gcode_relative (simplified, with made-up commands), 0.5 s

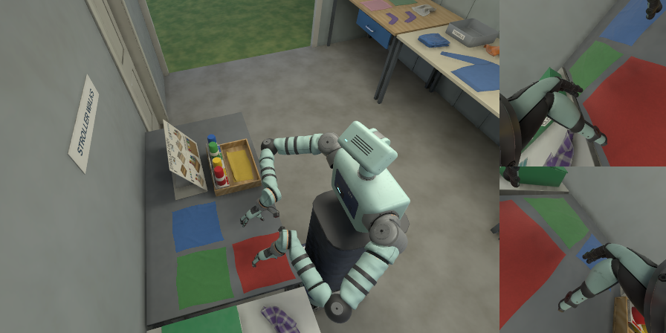R 482 -98 132, 1 -1 -100, 100 1 1, 81, tips 13 -10 103, 18 89 104, 3 90 106. L 480 99 129, 1 0 -100, -100 -1 -1, 81, tips 12 11 103, 18 -89 104, 3 -89 105. Base. Camera 586 559 1356, -11 -63 -77, -97 25 -7

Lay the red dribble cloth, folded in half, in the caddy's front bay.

T1 G91 G1 X0.1 Y-0.1 Z-0.1
M100 (base) 2.3 53.0 0.1
